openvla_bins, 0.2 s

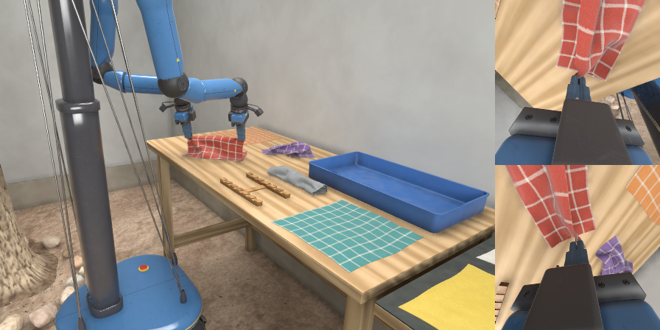R -25 -117 1530, 5 82 57, 26 -56 79, 1. L -259 -133 1584, 7 82 57, -26 57 -78, 2. Base. Camera 478, 1 -95 -32

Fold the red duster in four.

130 132 137 125 128 128 0 129 132 136 124 128 129 14 128 128 128
